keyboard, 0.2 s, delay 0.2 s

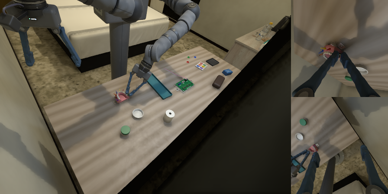R -254 302 377, 0 100 0, -98 0 -20, 124. L 0 564 513, -39 84 -37, 90 27 -35, 6. Camera 609, 12 75 65, 99 -16 0

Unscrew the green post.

L> x6
